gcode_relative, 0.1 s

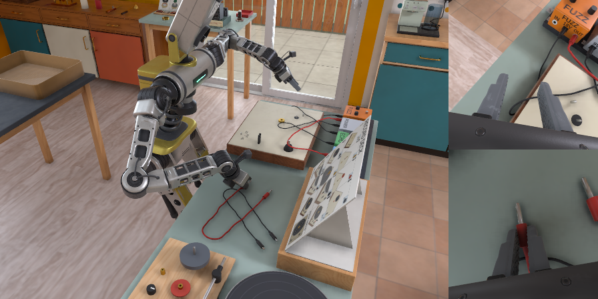R 356 -153 19, 17 52 -84, 95 -31 0, 12. L 375 462 160, 60 32 -73, 47 -88 -1, 40. Base. Camera 754 -1165 948, -35 74 -58, 91 42 -1

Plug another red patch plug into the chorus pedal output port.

T1 G91 G1 X4.0 Y3.0 Z14.7 A0.0 B0.0 C-1.5 S0.0
